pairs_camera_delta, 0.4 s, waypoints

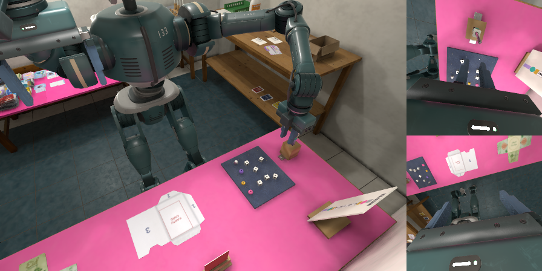R -239 -85 384, 3 69 73, -88 36 -31, 110. L 286 5 752, 3 68 73, 48 63 -61, 24. Base. Camera 702, -3 -69 -73

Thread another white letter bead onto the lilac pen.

R: position x=+0 y=+0 z=+0 | L: position x=-57 y=+116 z=+15 rotation rx=+0.0 ry=+0.9 rz=+0.5 | base forward=+0 left=+0 turn_left=+0.0
